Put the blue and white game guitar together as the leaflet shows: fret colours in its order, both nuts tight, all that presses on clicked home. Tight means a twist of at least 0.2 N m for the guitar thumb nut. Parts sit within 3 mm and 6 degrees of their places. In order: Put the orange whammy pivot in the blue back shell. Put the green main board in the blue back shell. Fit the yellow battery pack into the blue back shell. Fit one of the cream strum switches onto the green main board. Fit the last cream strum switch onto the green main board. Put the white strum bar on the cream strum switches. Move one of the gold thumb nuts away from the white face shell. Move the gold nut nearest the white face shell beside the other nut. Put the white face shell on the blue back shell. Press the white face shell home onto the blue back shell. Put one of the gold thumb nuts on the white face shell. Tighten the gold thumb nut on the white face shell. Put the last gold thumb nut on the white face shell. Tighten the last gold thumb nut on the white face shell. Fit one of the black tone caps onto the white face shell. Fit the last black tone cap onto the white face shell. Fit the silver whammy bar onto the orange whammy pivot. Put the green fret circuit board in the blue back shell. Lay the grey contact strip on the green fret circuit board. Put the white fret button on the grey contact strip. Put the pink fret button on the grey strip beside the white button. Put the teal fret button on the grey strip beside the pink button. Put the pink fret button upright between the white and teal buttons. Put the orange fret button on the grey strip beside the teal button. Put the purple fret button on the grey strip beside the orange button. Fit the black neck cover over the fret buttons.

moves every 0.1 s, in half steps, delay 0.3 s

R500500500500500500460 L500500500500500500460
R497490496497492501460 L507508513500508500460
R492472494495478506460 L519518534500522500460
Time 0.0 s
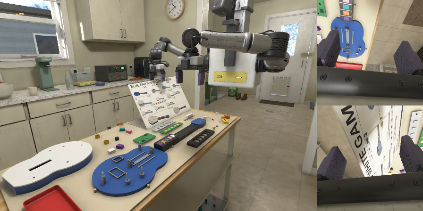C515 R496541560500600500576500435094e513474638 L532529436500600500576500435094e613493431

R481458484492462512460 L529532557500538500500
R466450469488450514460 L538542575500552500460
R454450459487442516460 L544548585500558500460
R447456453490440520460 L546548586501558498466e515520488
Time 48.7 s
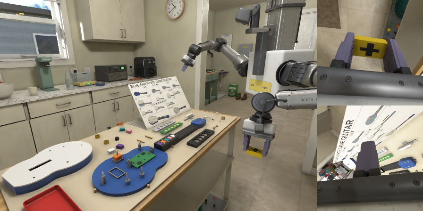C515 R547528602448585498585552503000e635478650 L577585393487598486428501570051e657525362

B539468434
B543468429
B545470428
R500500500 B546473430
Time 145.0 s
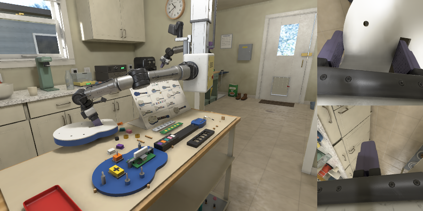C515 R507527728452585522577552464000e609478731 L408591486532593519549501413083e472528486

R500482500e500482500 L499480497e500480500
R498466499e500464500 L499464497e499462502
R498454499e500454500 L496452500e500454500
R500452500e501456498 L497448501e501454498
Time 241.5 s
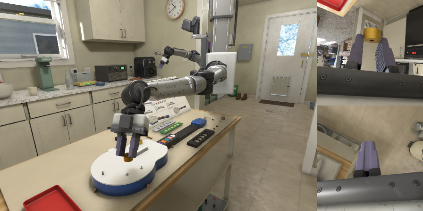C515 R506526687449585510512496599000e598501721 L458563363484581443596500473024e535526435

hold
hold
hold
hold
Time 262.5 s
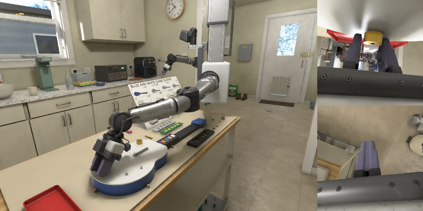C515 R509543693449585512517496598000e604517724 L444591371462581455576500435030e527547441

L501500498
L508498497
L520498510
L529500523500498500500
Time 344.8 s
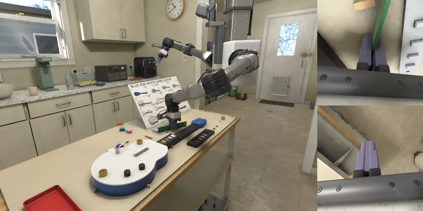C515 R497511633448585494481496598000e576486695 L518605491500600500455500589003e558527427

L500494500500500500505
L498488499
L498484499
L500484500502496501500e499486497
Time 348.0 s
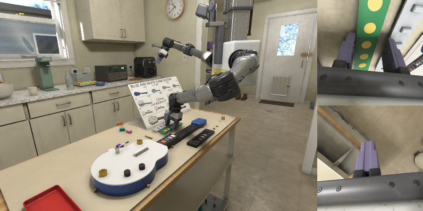C515 R497511633448585494481496598000e576486695 L515603494482597516426476563047e564530422

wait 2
L501500498497500496500
L504500496495500493500
L506500496491500491500
L507502495489500490500
L507502495490500488500
L507502495490500488500
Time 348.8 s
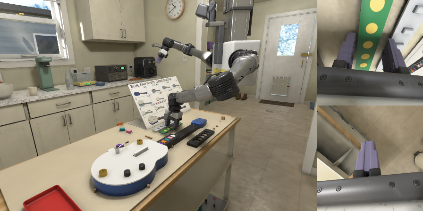C515 R497511632448585494481496598000e576486695 L516603493487599511425483564047e563529423

L507502495490500488500
L505502494490500488500
L504502496493500492500
L504500497494500495500
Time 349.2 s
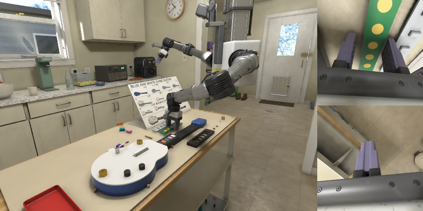C515 R497511632448585494481496598000e576486695 L517604492495600504424493565047e560529425

L504500497496500496500
hold
hold
L496502503
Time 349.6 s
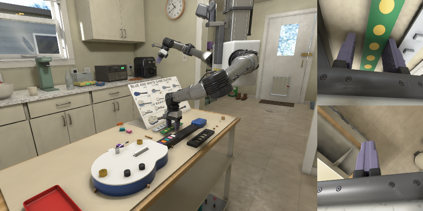C515 R497511633448585494481496598000e576486695 L518604492500600500424500565047e558528427

L494502504
L494500504
L496500504
L496500503
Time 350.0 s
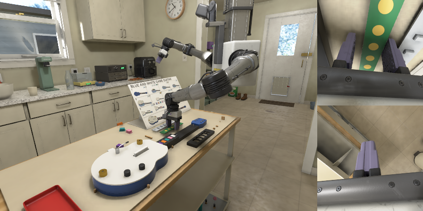C515 R497511633448585494481496598000e576486695 L517604492500600500424500565047e558529427

hold
hold
L500500500500500500496
hold
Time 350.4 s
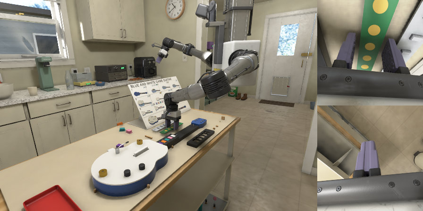C515 R497511632448585494481496598000e576486695 L517604492500600500424500565047e557529428

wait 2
L500500500500500500496
L500500500500500500496
L500500500500500500496
L500500500500500500496
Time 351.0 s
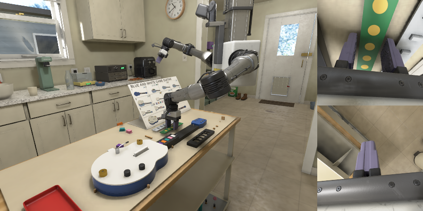C515 R497511632448585494481496598000e576486695 L517604493500600500424500565041e557529428

L500500500500500500496
L500500500500500500496
L500500500500500500496
hold
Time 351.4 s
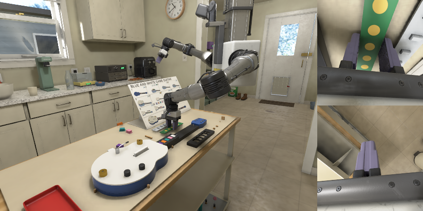C515 R497511633448585494481496598000e576486695 L517604493500600500424500565033e557529428

L500498500500500500496
L500494500
L501486498500500500505
L504472493
L509458487
L514452478e519468476
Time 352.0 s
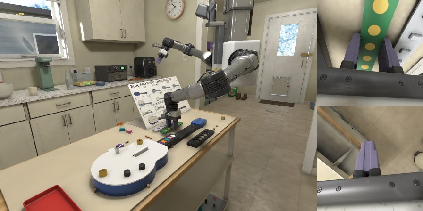C515 R497511633448585494481496598000e576486695 L517603492500600500424500565033e557528428

L519454471e526468471
L516468477e523478476
L510482485
L503492495
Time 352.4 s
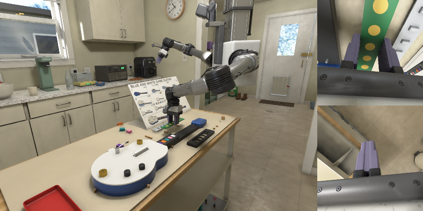C515 R497511633448585494481496598000e576486695 L520593488500600500424500565033e562522423

hold
hold
hold
L512500490
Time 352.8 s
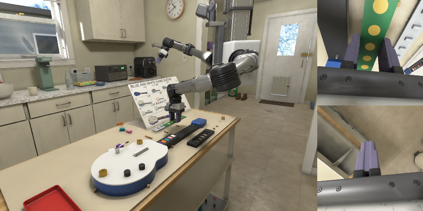C515 R497511633448585494481496598000e576486695 L521591486500600500424500565033e564520421

L523502480
L533506470
L540508464
L543510464
L542514465
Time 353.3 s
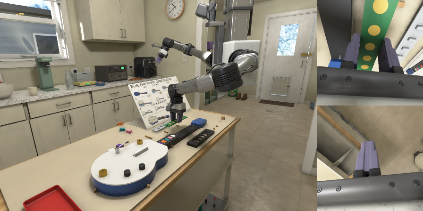C515 R497511633448585494481496598000e576486695 L524591483500600500424500565033e568520417

L531524475
L516532486
L504528496
L501522498
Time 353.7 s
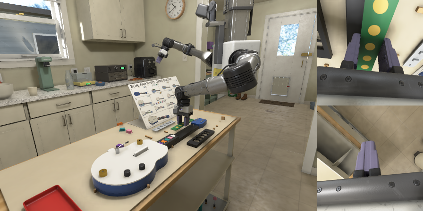C515 R497511632448585494481496598000e576486695 L533594475500600500424500565033e577521412

L500518500
L500512500
L500506500
hold
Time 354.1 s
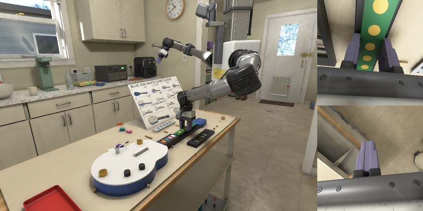C515 R497511633448585494481496598000e576486695 L534600474500600500424500565033e578523412

hold
L500500500500500500510
hold
hold
hold
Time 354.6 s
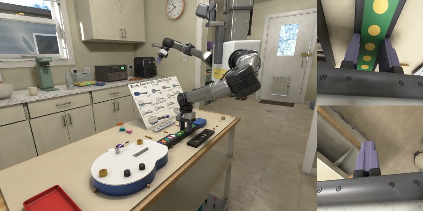C515 R497511632448585494481496598000e576486695 L534601474500600500424500565033e577524412

hold
hold
L500498500
L500490500
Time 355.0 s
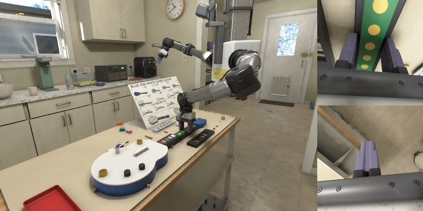C515 R497511633448585494481496598000e576486695 L534601474500600500424500565043e577524412

L496480503
L485462512
L469450525
L447460543e443484532
L428478558
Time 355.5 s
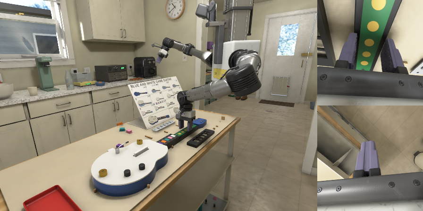C515 R497511632448585494481496598000e576486695 L532595476500600500424500565043e577522412

L419490567
L422496566
L426500561
L433502558502502501500
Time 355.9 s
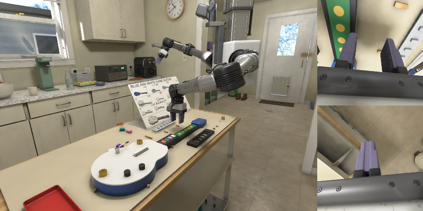C515 R497511633448585494481496598000e576486695 L517590489500600500424500565043e562521422

L450502542
L470500523
L488500510
L496500503
